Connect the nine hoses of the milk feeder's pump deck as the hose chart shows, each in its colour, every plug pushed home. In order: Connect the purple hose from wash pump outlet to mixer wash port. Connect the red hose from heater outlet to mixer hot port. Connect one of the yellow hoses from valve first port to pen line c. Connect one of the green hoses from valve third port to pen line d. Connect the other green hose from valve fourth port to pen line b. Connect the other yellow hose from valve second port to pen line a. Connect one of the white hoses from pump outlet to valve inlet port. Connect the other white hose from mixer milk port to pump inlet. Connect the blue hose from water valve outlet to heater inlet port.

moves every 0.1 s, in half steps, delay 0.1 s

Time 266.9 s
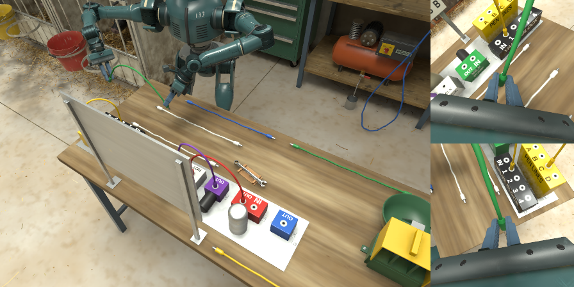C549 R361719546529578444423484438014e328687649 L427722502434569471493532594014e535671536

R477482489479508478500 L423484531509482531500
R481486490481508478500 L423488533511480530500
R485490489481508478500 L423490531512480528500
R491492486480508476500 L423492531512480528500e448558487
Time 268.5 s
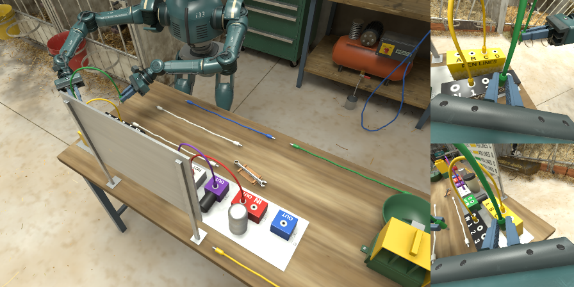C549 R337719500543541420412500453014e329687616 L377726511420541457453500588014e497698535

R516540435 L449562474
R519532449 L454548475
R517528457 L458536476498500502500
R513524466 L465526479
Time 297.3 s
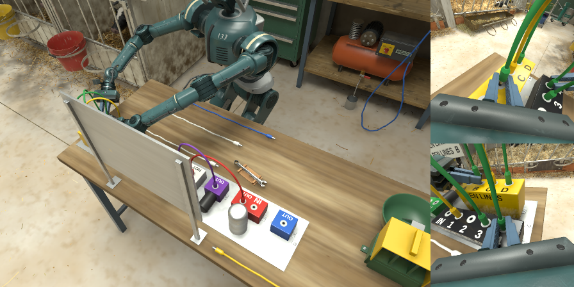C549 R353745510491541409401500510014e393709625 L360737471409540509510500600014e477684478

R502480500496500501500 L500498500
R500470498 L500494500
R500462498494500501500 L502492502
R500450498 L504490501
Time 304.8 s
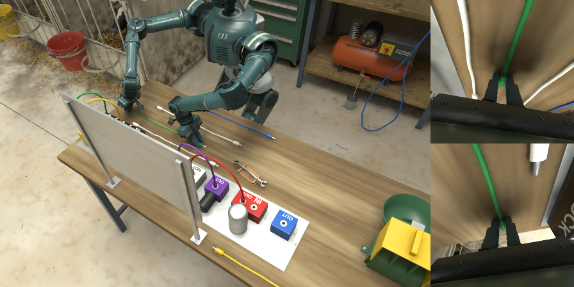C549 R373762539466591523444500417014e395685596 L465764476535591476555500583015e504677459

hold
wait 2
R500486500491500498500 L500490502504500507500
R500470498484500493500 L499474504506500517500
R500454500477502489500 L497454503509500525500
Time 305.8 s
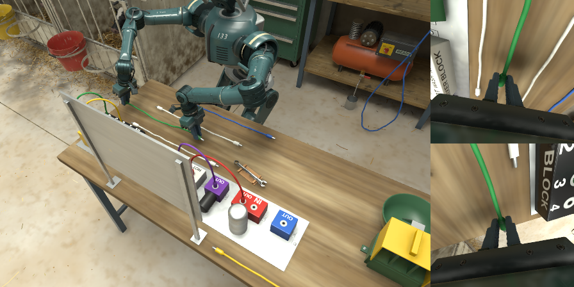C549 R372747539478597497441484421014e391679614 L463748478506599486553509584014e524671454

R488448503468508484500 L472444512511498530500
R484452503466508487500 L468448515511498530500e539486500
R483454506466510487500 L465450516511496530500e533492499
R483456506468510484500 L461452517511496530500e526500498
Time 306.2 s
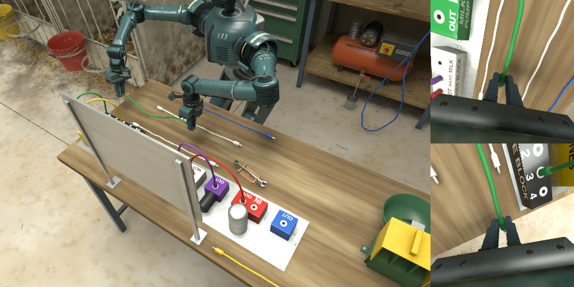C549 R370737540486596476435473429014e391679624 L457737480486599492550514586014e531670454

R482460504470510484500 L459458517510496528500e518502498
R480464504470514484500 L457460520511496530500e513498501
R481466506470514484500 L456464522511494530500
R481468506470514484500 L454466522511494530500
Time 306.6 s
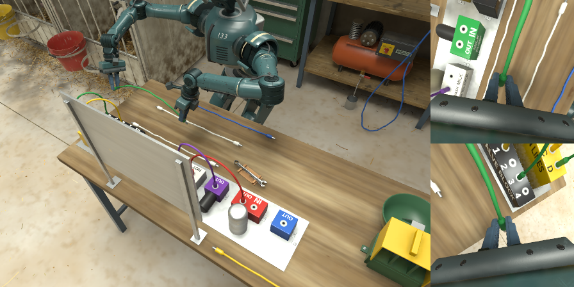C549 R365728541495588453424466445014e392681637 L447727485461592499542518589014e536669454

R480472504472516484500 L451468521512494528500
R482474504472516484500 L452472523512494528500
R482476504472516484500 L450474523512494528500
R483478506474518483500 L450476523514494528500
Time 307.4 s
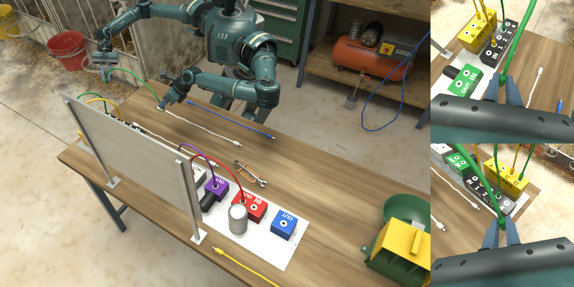C549 R358718543498563422405474481014e396688650 L425716495426567509524514596014e531673453

R490490500477520480500 L454488524516492527500
R493492497479520480500 L456488524516492525500
R497496495479520478500 L457490520516490525500
R498496492479520478500 L452492513518490527500
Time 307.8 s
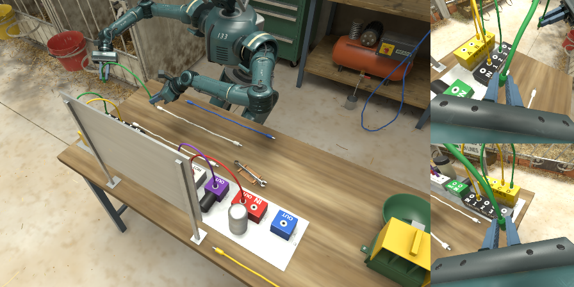C549 R356716542495551414401486497014e397689653 L416714499416553510517508598014e526677453

R498498490481518480500 L446494497518492525500
R499500484487512487500 L441498464512494516500e480528502
R497500478492508493500e500500498 L436502432506496509500e482500504
R497502476e492502483 L435504418e482482504
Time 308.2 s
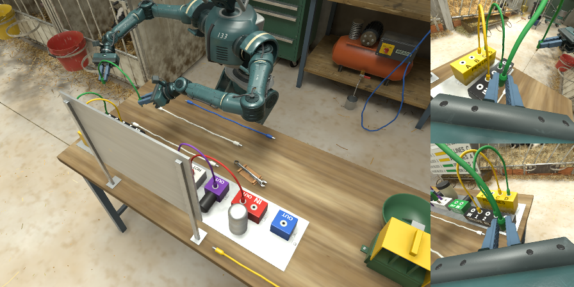C549 R356715540491541409400499510014e398691655 L404713495408539510511500599014e521687453

R497504476 L438506415e473470508
R498506474 L437508420e464458512
R497516468 L432514425e444448523
R494538456 L422526443e420446538
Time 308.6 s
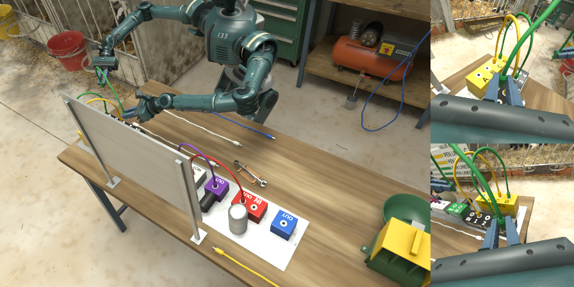C549 R355717534490541409401500511014e396691650 L390715477408537510511500599014e514680455

R494560446 L414536464500498498500e398448557
R493566442 L417538483
R494562444 L425536494
R493548448 L440536499
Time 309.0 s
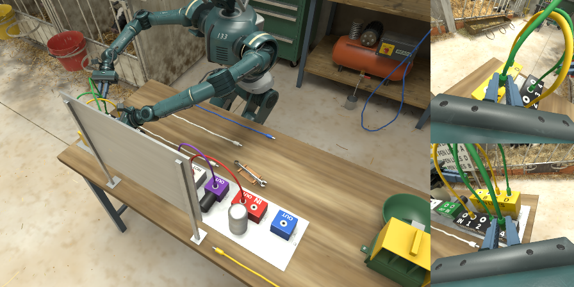C549 R354731521490541409401500510014e393699636 L371722470408537510511500599014e489670470

R492534453 L451532500
R493524459 L462526502e459532529
R495520466 L470520503
R496510480 L484512500
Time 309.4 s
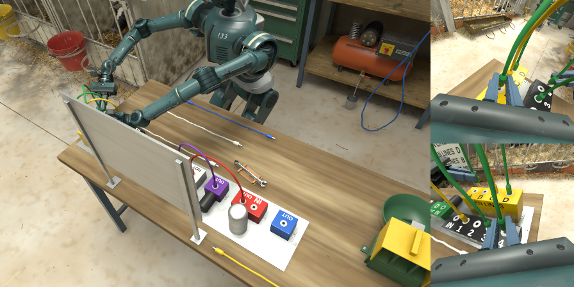C549 R352737511490541409401500511014e392703626 L362728470408538510511500599014e479675478

L494504501
hold
hold
hold
R502504500498500498500 L499504504500500502500
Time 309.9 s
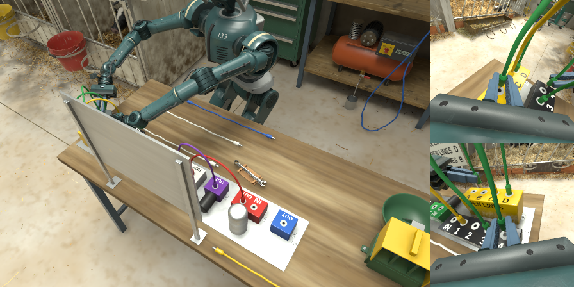C549 R352737510490541409401499511014e392704625 L361728470408538510511500599014e478676478

R504506501494498499500 L499506504
R504508501 L499508504e508520488
R502510502496500499500 L499508504500498502500e510520488
R504512499 L500512502e504520491
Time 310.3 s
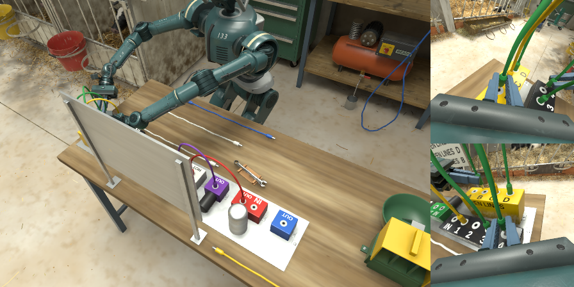C549 R352739511491538408400500510014e393707626 L361730471407537510510500599014e479679476

R502516500 L500514500
R500514500 L500514498
R500514500 L500512500
L500506502
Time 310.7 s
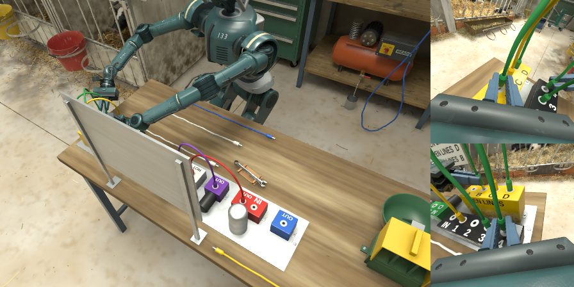C549 R353742511491538408401501510014e394710626 L361733471407536509510500600014e479682476

hold
hold
R500512500 L500514500
R500524500503500497500 L500524500500500498500
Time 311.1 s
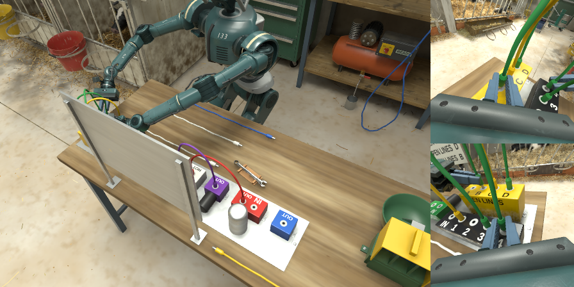C549 R353742511491537408401500510014e394710626 L361733470407536509509500600014e479683476

R500534502 L498532500
R500544502503498497500 L498542500501500496500
R500548502 L500548500
R500560502507498496500 L500558500
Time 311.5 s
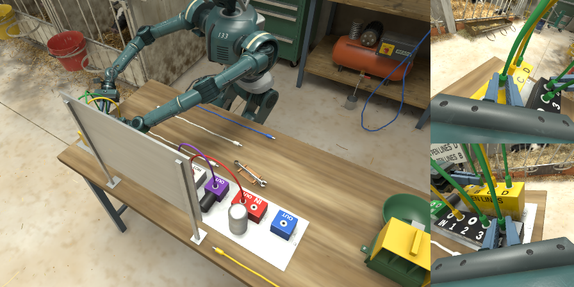C549 R353744511491536407401501510014e395713625 L361735470407535509510500600014e479685476

R500566502 L500562500500500490500
R500566502513498495500 L500566500
R502562502519498494500 L500560500500500484500
R500562502521498493500 L500558498500498480500
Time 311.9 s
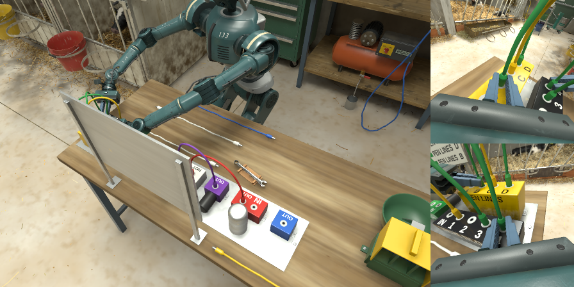C549 R353745511491535407401501510014e395714623 L361737470406533509510500600014e477688478

R500554502517498494500 L500552500499498484500
R501544504511498495500 L502542500500500490500e503506495
R500532502507498496500 L502528500501500494500
R500518502505500497500 L502514502501500496500
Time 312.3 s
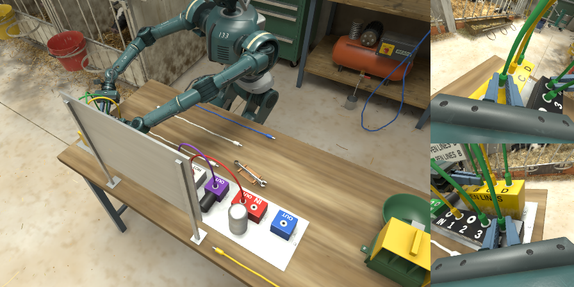C549 R353746511491537407401501510014e395713624 L360737470407536509510500600014e478687477

R500508502502500500500 L502504502500500498500
R500498502 L502494502500500500500
R500496502 L502492502
R500494502500500500500 L502490502
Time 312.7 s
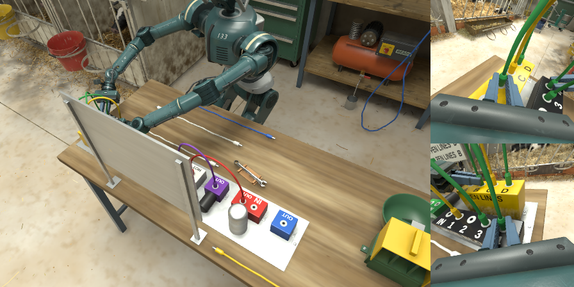C549 R353746510491537408401501510014e394712625 L360737470407536509509500600014e480687475

hold
hold
R502494502500500500513 L502490502500500500513
hold
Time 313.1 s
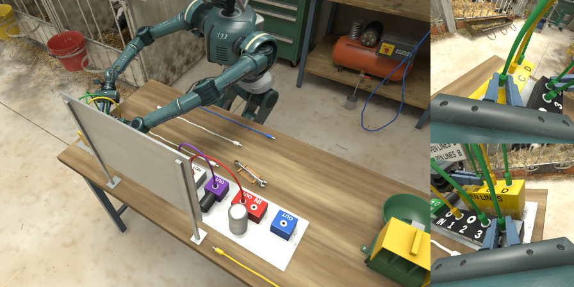C549 R353746510491537408401501510014e394712625 L360737470407536509509500600016e480686475

hold
hold
R501502512 L512500499
R504494536 L536492498
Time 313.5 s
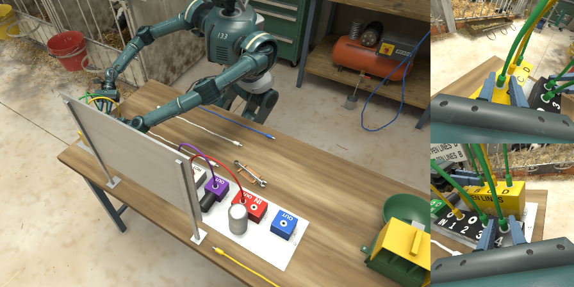C549 R353745512491537408401501510027e394711626 L362735471407536509509500600027e481685474

R506488554 L560480495
R507486560 L577464495
R506484556 L584454502
R505486550 L588448511
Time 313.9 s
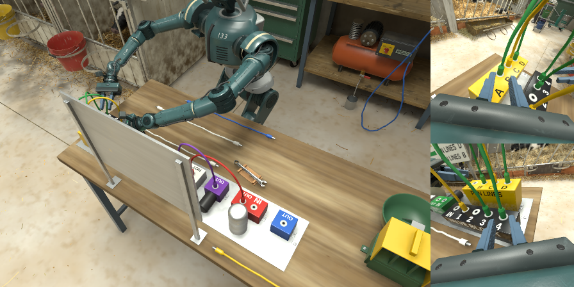C549 R354742522491537408401501510027e395710636 L375730470407536508509500600027e494686464

R505488540 L585456531500502498500
R504492530 L576472555501502496500e566508475
R501494522e503502514 L570486575501502496500e550518485
R499494515e503490514 L564494584499500494500e533522491
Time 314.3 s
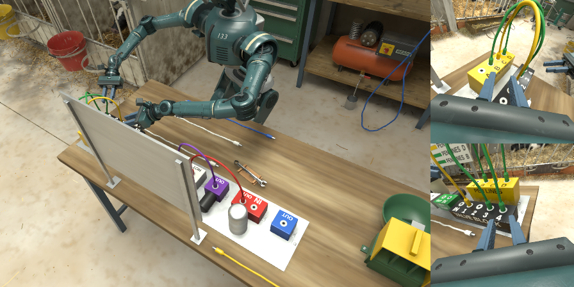C549 R355739531491537408401501510027e397708646 L394722481408538509510500600027e516688454

R503494514 L562496585498500492500e521520495
R508494517506498501500 L565498582500498492500e516510497
R515494521515494505503 L562500560502494491511e516504497
R526492523524490507500 L555500529502490491500e518496496
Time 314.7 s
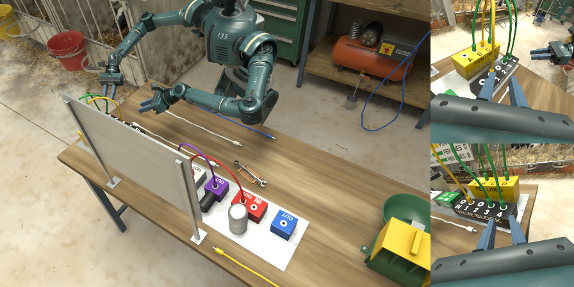C549 R357738535492542410400499508030e397703649 L408721498410543506507500600029e520691453

R532494526532488507500 L545502498502488489500e521494495
R532494526535488509500 L535502480502486489500e521490495
R530494526535488509500 L529502471502486491500e525488494
R532494524533488509500 L526502470502486491500
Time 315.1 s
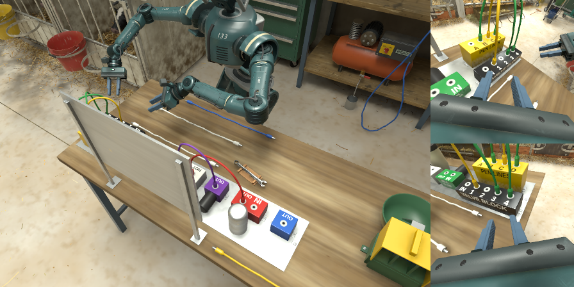C549 R364736540496562422400491498030e396693651 L416721495413550498497498600038e525689452

R532494526533488509500 L526502468502486491500
R532496526535488509500 L526502470502488491500
R530494526535488509500 L526500468502486491500
R530492524533488509500 L526500468500486492500
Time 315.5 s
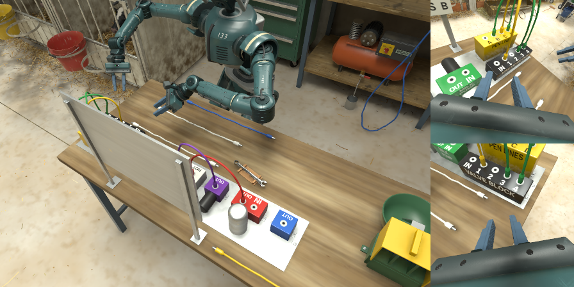C549 R371735546497580440402486486030e396686650 L422721488417555490486497599038e530688452

R530490524533488509500 L528500469501486494500
R532490526535488509500 L528502469503486493500
R530490526535488509500 L528502469502486491500
R530492526534488507500 L526500470502486491500e521486502
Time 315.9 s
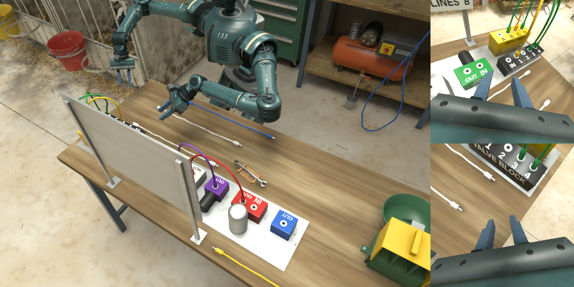C549 R377733551496591459404484475030e395682647 L428721482421559483477496597038e534687452

R531492528532488507500e496468474 L526500470502486491500
R531490528533488509500e496468472 L528502469500486492500
R528488527533488509500 L528502469500486492500
R528488527535488509500 L528502469502486491500
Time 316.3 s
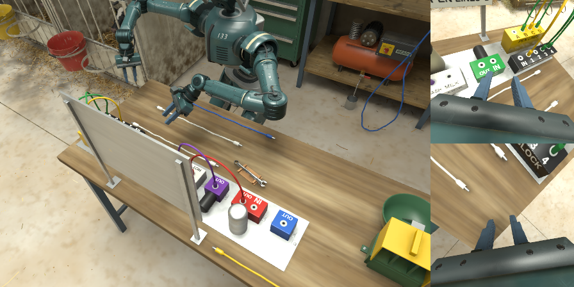C549 R383731557492598482408485463030e394676642 L434721476427564476467497594038e539685452

R530488526535488509500 L528500469502486491500
R530486526535488509500 L528500469502486491500
R529486529535490509500 L528500469502486491500
R529486529533490509500 L528500469500486492500
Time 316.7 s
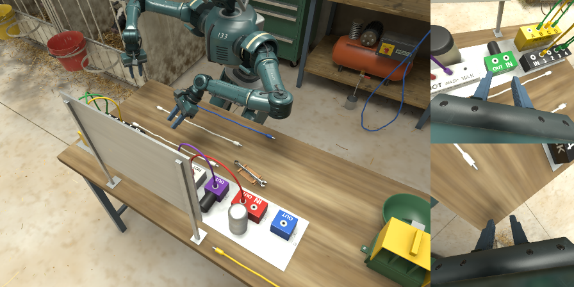C549 R389728563485599507413490451030e393671635 L441722469434569470456498590038e544684452

R528486527532488507500 L528500469501486494500
R526486523530490508500 L525500474503488493500
R520490518526492507500e503476469 L522500477501490494500
R513492513517494504500e505478478 L515500484501492496500
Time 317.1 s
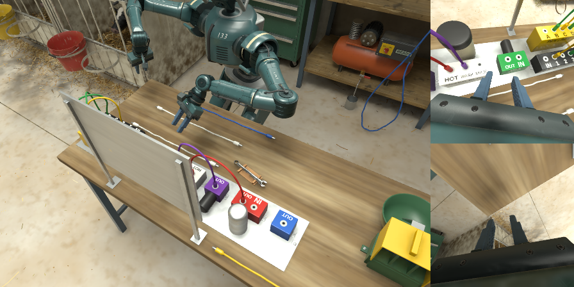C549 R395725569477593530418498443030e394665626 L447721462442573464447499585038e548684453

R508494510511496502500e505484487 L508502492
R503498503504498501500e503490495 L503500495500498498500
hold
hold
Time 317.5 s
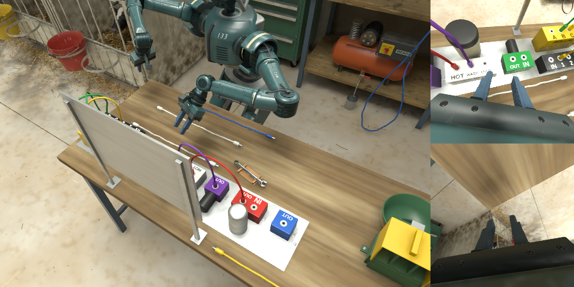C549 R396724571475591534419500441030e394663624 L448721461444574463445500584038e549684453

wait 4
L498500500
hold
hold
hold
B500501500
B498503499
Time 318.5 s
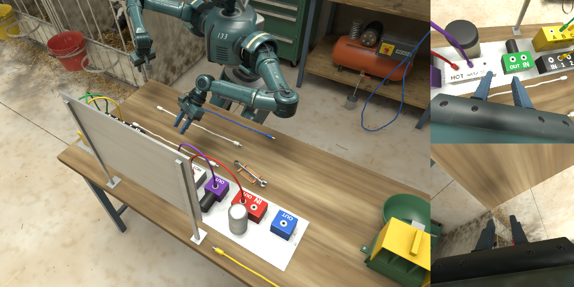C549 R396724571475591534419500441030e394663624 L448721461444574463445500584038e548684453

R502500500 B496506497
B494509495
B492511494
R500500500 B490514492
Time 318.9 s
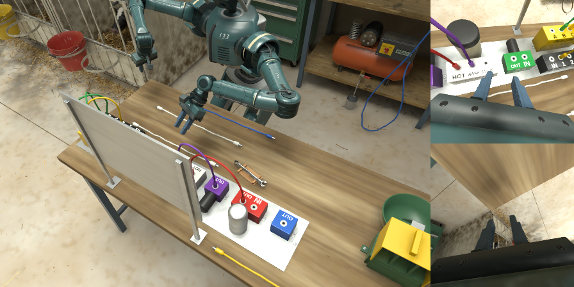C549 R399724571475591534419500442030e397663624 L450721461443574464446500584038e550684452

B488517490
B486520489
B484523488
B483525487
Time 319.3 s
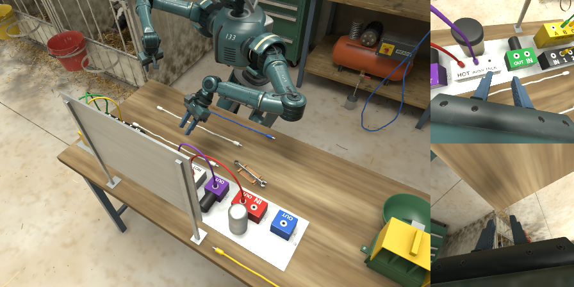C549 R409724571476591535417500444030e410663624 L455722459442574466449500586038e556684446

B481527485
B480529484
B479531483
B477532482
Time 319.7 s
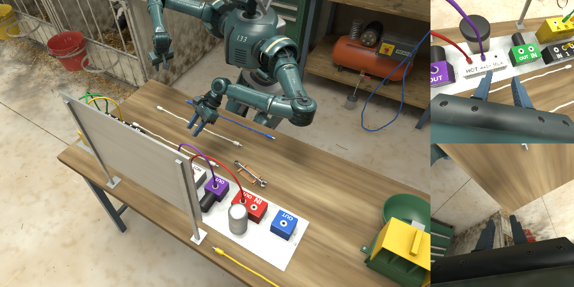C549 R422724571478591536414499448030e427663624 L464721457441574468453500588038e564684439

L500500500 B476534481
B476536481
B475537480
B474538479
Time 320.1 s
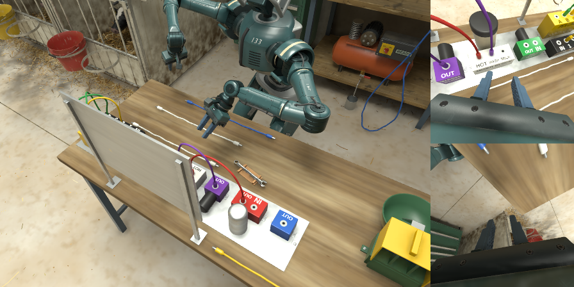C549 R437724570480591537412499453030e442663623 L473721454439574471457500590038e571683432

B473539479
B473540479
B473540478
B473539478
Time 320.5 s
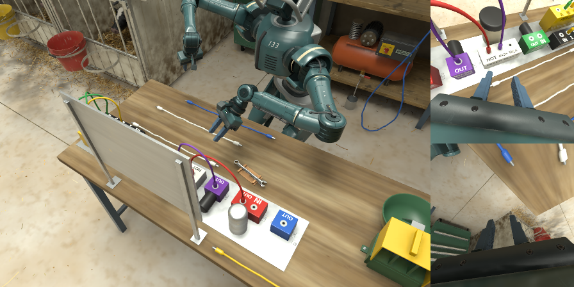C549 R458724567482591538409499459030e470663619 L486721449437574476464500593038e583683419

B473539478
B473539479
B473539479
B474538480
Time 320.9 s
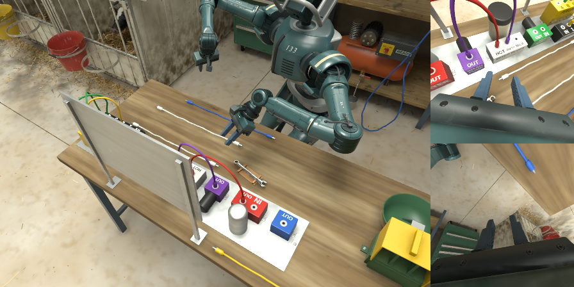C549 R477724564485591539406500465030e492663615 L496721444436574480470500596038e592684407

B475537480
B476535481
B477534481
B478532482
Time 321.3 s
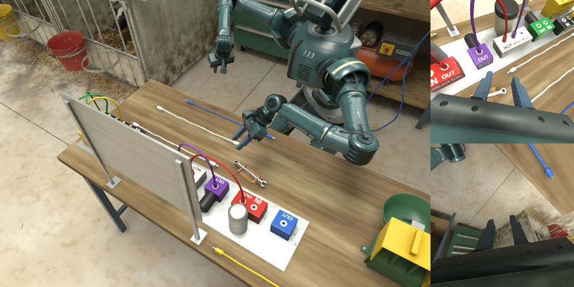C549 R494724559487591540404499471030e512663609 L506721438435574484476500597038e599684396

B479531483
B480529485
B481526486
B483524487
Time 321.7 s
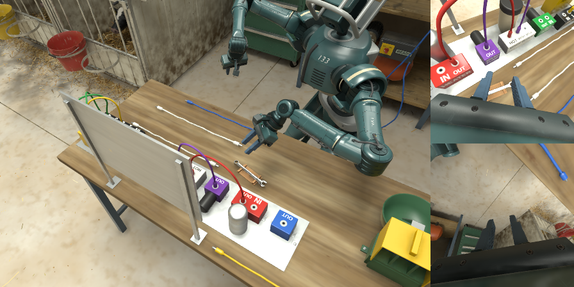C549 R508724554489591541403499476030e528663604 L514721433434574487481500598038e604684387

B485522488
B487519489
B489516491
B490514493
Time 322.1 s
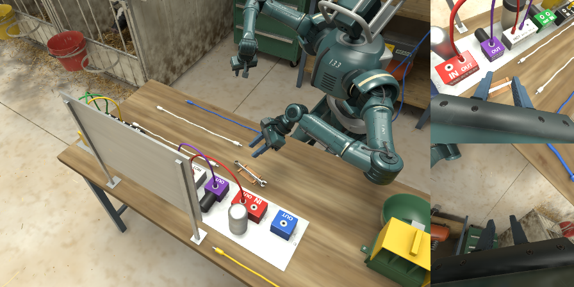C549 R517724551491591541402499479030e536663601 L519721430434574490484500599038e607684382

B492511494
B494508495
B497505497
hold
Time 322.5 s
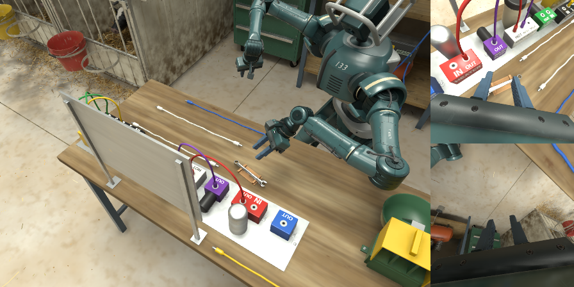C549 R522724549492591541402499481030e543663598 L522721428433574491486500599038e609684378

L500500500
hold
hold
hold
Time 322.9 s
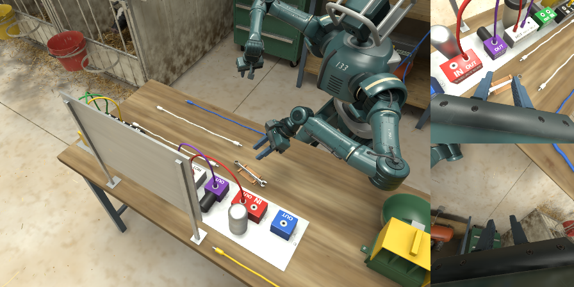C549 R522724549492591541402500481030e543663598 L522721428433574491486500599038e609684377

L503500475
L505500448
L510498424
L511498410
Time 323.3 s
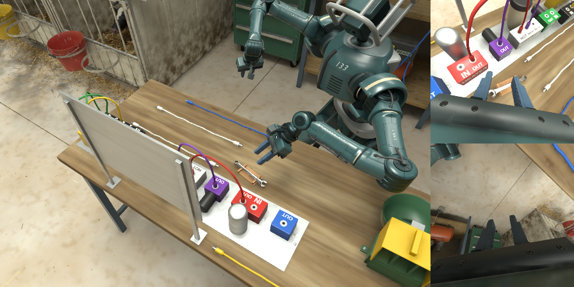C549 R522724549492591541402500481030e543663598 L523721420433574491487500599038e614684376

L511498399
L510500395
L504500397500498498500
L498500396
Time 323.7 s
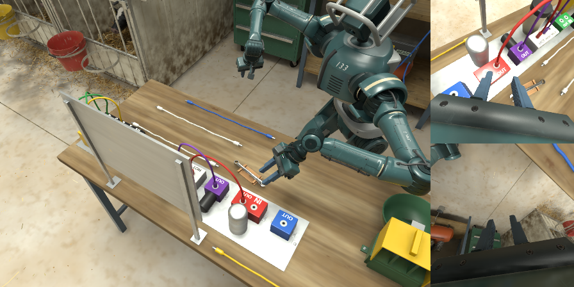C549 R522724549492591541402500481030e543663598 L526721398434574491486500599038e630686374

L490502398500500500500
L484506397
L474508399
L466512403
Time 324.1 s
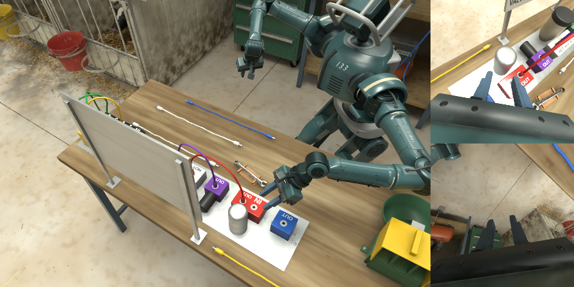C549 R522724549492591541402499481030e543663598 L524722375434574491486500599038e635687374

L456522409
Re500500502 L448534419e443496502
L439552436500500500500
L434558449
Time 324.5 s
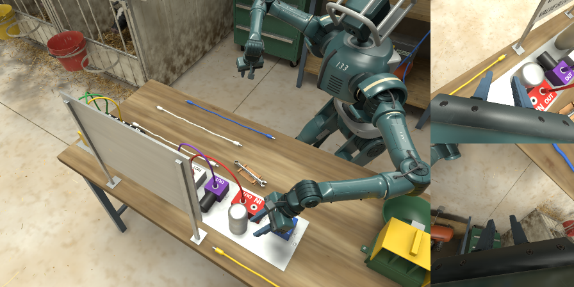C549 R522724549492591541402499481030e543663598 L514728355434574491486500599038e626687374

L435564463
L441560472
L453546482
L466532487
